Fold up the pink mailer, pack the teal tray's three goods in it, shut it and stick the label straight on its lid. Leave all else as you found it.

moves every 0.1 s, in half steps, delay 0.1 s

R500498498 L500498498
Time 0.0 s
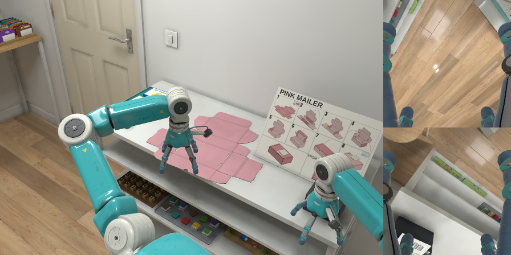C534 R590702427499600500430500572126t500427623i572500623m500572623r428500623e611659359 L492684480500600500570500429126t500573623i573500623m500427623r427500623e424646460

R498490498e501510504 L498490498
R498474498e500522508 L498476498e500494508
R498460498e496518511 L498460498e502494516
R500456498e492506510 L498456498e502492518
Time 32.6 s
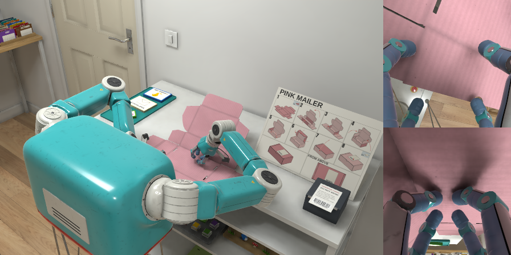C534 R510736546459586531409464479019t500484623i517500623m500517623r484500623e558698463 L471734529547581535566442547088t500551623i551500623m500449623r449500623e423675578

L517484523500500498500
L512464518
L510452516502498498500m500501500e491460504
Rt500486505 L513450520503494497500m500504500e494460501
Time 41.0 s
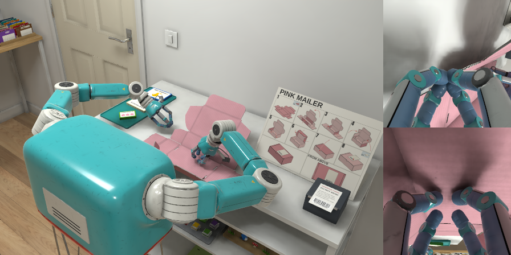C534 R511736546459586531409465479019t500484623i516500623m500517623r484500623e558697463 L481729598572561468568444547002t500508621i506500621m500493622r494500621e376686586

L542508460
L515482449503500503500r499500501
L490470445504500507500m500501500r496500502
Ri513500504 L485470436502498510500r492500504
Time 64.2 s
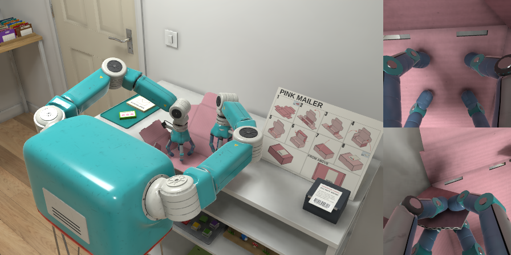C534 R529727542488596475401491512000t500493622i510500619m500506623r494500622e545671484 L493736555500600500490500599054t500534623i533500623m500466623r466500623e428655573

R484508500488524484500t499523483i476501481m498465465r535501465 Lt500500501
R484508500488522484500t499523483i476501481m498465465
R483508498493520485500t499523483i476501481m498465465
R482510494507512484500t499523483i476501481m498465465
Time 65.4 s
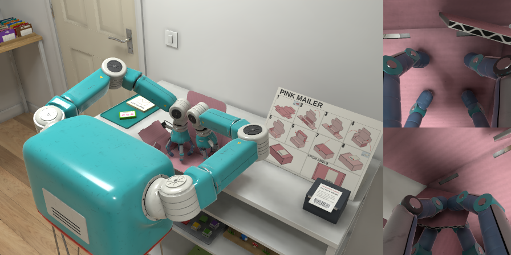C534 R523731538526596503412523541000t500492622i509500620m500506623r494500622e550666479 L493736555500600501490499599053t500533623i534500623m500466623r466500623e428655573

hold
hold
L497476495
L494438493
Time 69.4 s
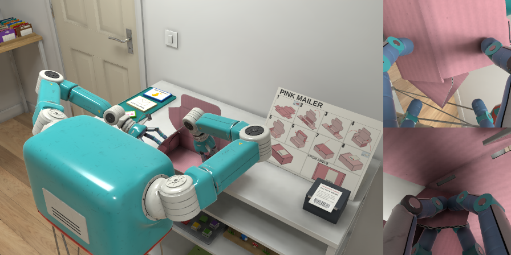C534 R522732537531595510413524543000t500492622i509500619m500506623r494500622e551666478 L470722545580549464557421521095t500554623i554500623m500446623r446500623e361672584

L516500496497482507500
L518498498496472511500e509570494
L523496501495462513500e523572495
L524496505493458514500e536564496
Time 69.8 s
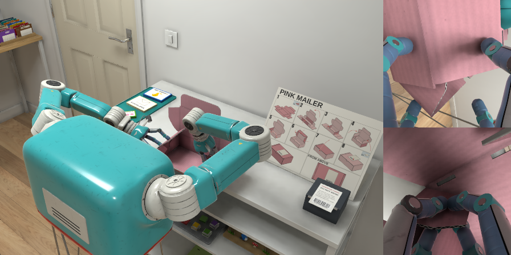C534 R522732538531595510413524543000t500492622i509500619m500506623r494500622e551666478 L473722543582551475557424531096t500554623i554500623m500445623r446500623e362684583

L522498507491458514500e545552498
L521498510491460512500e549542499
R497522497497498503500 L519498512491462512500m500503501
R493526489503500497500 L519498512491464512500
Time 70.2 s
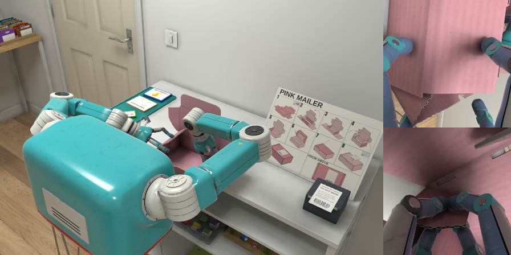C534 R522732537531595510413524543000t500492622i509500619m500506623r494500622e551666478 L477721544582557497550431553098t500555623i554500623m500444623r446500623e371696583

R491530486509502494500 L519500512491464512500m500504501
R491528488 L518500514491464514500m500505500
R491528488497500503500 L517500512491464514500
L517498511491466512500m500506500e561504496
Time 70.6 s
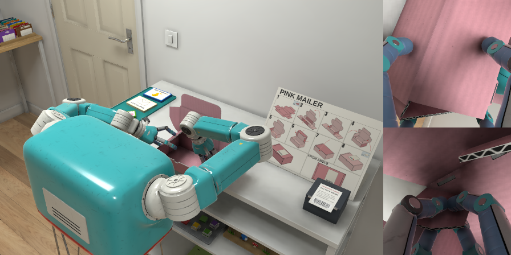C534 R522732537535592516414525545000t500493621i509500619m500506622r494500622e552666478 L480720547576564513539440569098t500555623i554500623m500443623r446500623e383701582

L514498509492472510500t500499500
L508500506497484507500m500507501
Lm500507501
Lm500508501
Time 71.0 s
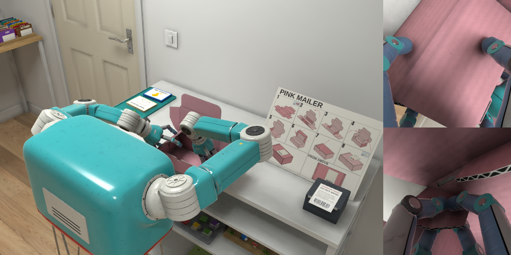C534 R522732537536592517414525545000t500493621i509500619m500506622r494500622e552666478 L483720548568569523529445579098t500555623i555500623m500444623r446500623e393702581

Lt500498500
L504502507497498507500i498500500
L510506508493498524500m500508501
L514510509489496541500t500498501
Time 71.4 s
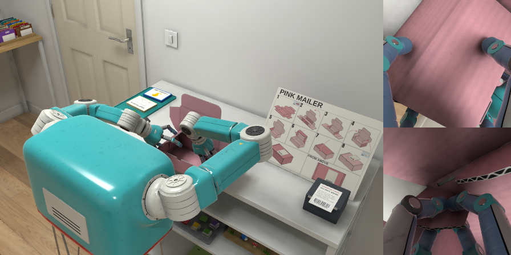C534 R522732537536592517414525545000t500493621i509500619m500506622r494500622e552666478 L483720548567570523529446579097t500555623i555500623m500445623r446500623e394701581

L517514511487496550500
L517516511485496551500i498500500
L515518511485496551500
L512518509485498551500i497500500m500506501r502500500e560472486
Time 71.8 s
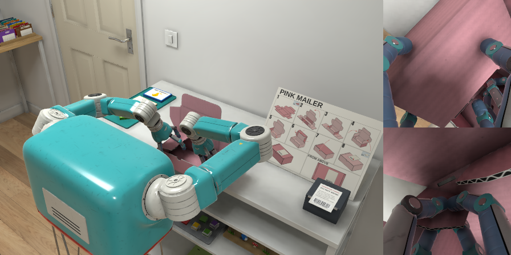C534 R522732537536592517415525545000t500493621i509500619m500506622r494500622e552666478 L485722548540590517542465584095t500553623i555500623m500445623r446500623e407694581

L508520508485500551500t500495500i490500500m500511500r509500500e553456490
L502518508487500542500t500493500i488500500m500513500r511500500e541454493
L495514505490502527500t500492500i487500500m500515500r510500500e521476495
L490510502491504516500t500492500i486500500m500516500r507500499
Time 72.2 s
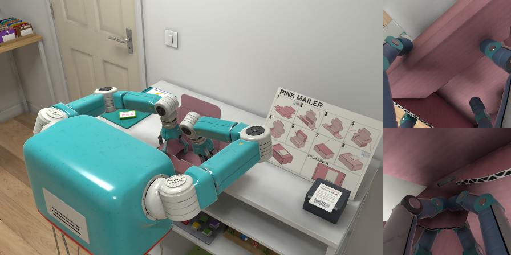C534 R522732537536592517414525545000t500493621i509500619m500506622r494500622e552666478 L486726549508599507549490586094t500552623i554500623m500445623r453500623e418686579

L488506501494506510500t500493500i486500500m500516500r506500499
L486504501495508505500t500494500i486500500m500516500r506500500
L484504500495506503500t500494500i485500500m500516500r505500500
L485504499497506503500t500494500i486500500m500516499r505500500
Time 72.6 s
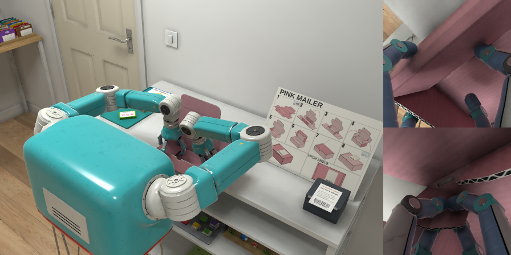C534 R522732537536592517414525545000t500493621i509500619m500506622r494500622e552666478 L484727548501600503554497584081t500546623i548500623m500451623r461500623e419685579

L485504499497506503500t500484497i477500496m500524495r515500496
L486504501t500484497i476500495m500525495r515500496
L486504501497502503500t500487497i477500494m500523494r513500496
L488504501r506500498
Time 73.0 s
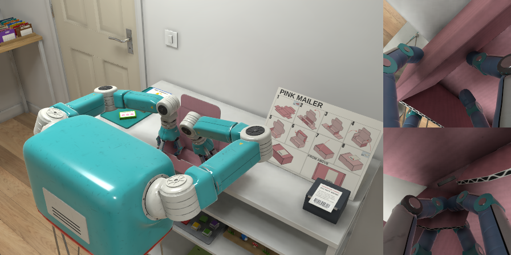C534 R522732537536592516415525545000t500493621i509500619m500506622r494500622e552666478 L481728548500600502557499582060t500533622i540500623m500460623r474500620e417686579

L488504503t500500501i485500497m500515497r498500501
L488504503498500502500t500504502i491500499m500509499r492500503
L488504503t500506502i496500500m500505500r489500503e495494503
L488504503t500502500i493500499m500508499r496500501e491490506
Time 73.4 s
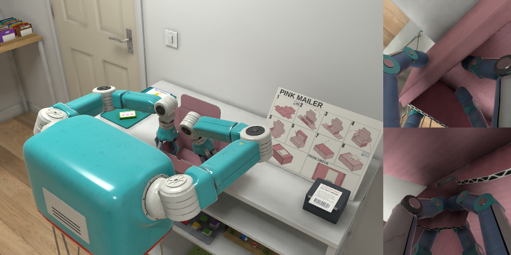C534 R522732537536592516415525545000t500493621i509500619m500506622r494500622e552666478 L479728548500600501558500581052t500530621i535500622m500465622r476500620e415686580

L488504503501500504500t500495498i485500496m500515496r508500497
L486504503t500488495i477500491m500523491r518500492
L488504503t500487496m500522491r517500493
L488502503500500502500t500481493i472500487m500530486r519500491
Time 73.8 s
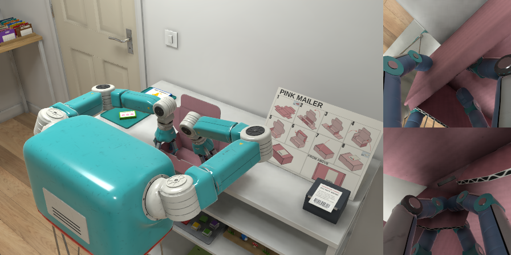C534 R522732537536592516414525545000t500493621i509500619m500506622r494500622e552666478 L477729548498600501559500581044t500528620i528500621m500471621r479500618e414685581

L490500502502500502500r513500495
L491500504i475500488m500528487
L493502504502498502500t500495499i476500488m500526487
L491502504t500496499i475500487m500526486r502500500
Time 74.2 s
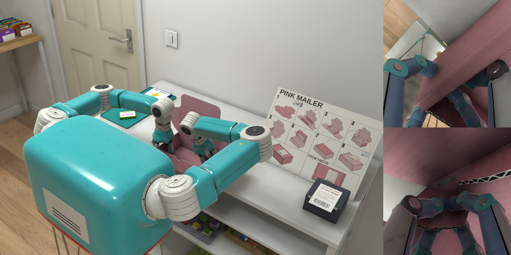C534 R522732537536592516415525546000t500493621i509500619m500506622r494500622e552666478 L475730547498600502559500581022t500513615i522500619m500477619r497500611e413685581

L488502503503500503500t500495498i475500486m500526485r502500500
L488504503t500494496i474500485m500526484r502500499
R494528491 L490504502503498503500t500493496i474500484m500525484r503500498
L488504501m500525484
